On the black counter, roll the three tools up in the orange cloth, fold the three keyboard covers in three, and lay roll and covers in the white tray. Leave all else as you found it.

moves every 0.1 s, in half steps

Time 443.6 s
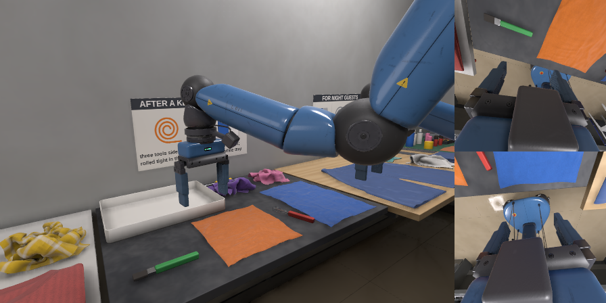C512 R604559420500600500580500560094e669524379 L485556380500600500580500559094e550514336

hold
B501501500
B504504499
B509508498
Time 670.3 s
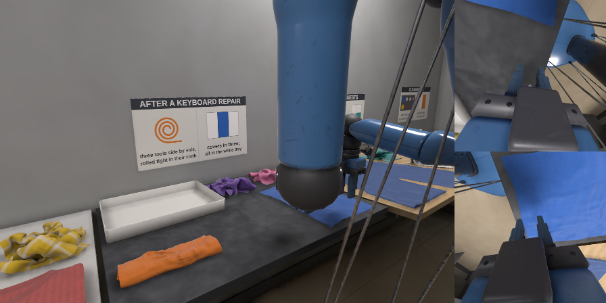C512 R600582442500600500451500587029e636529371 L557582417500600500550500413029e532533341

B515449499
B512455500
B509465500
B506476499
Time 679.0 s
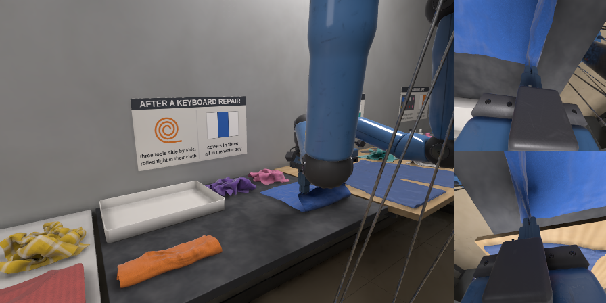C512 R610582475500600500450500587002e645538404 L566582450500600500550499413002e551536373

R480512539 L478514538
R481518537 L480518535
R482522536 L479522532
R484526532 L481528528
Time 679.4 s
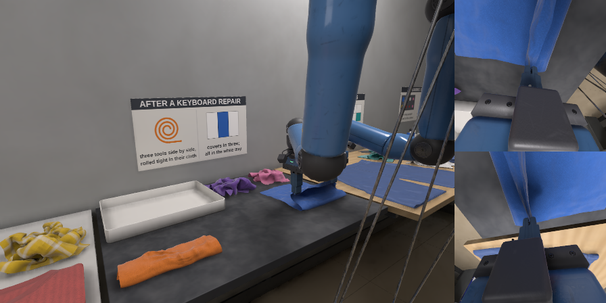C512 R605586483500600500450500587002e641538412 L561585458500600499550499413002e551535380

R486530529 L483534525
R490534522 L486538520
R494534515 L490536513
R497528510 L493528508
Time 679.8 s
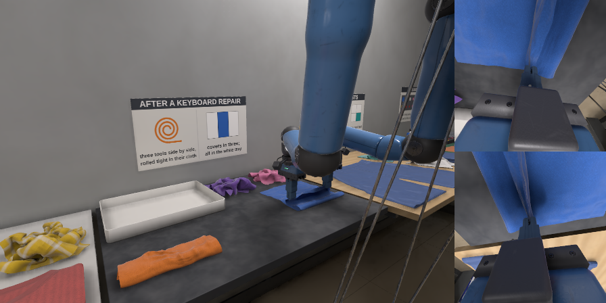C512 R603592487500600500450500587002e639537416 L559592463500600499550499413002e551534383

R499518506 L495518504
L497510501
R501502503
hold
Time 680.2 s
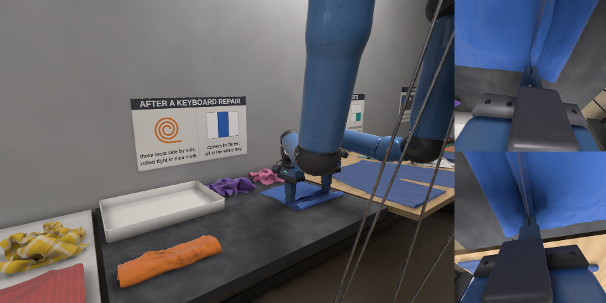C512 R602596488499600500450500587002e638537417 L558595464500600500550500413002e551533384

R502498501
hold
R503496499 L500498496
R505494499 L501496494
R507488495 L503492490
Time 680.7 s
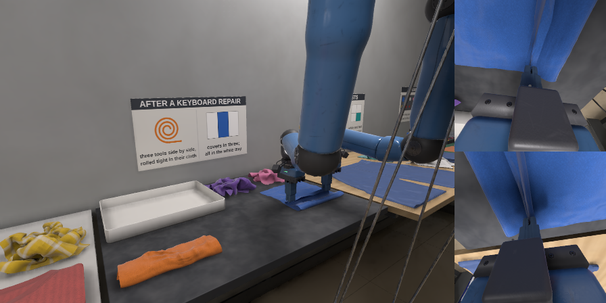C512 R602595488499600500450500587002e639537416 L558595463500600500550500413002e551534384

R509484492 L505486487
R512484491 L506484485
R513486489 L506488482
R512490488 L507494481
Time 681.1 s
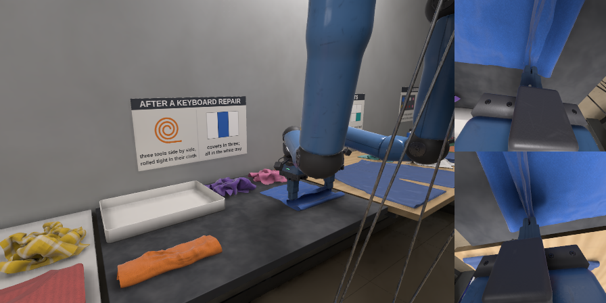C512 R604592486499600500450500587002e640538414 L560592461500600500550500413002e551534381

R512498488 L507500483
R509506492 L504510486
R507512495 L502514489
R504512500 L500514493
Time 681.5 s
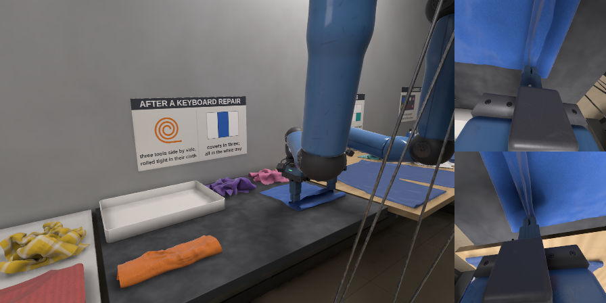C512 R605593483499600500450500587002e641538412 L561593458501600500550500413002e551535379

R503508502 L498510496
L498506496
R503500502
hold
hold
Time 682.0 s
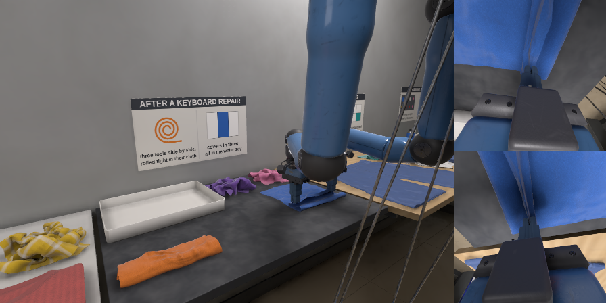C512 R606595483499600500450500587002e641538412 L561594458501600500550500413002e551535378

R503498502501500498538 L497502498499500502538
hold
R502498504
hold
hold
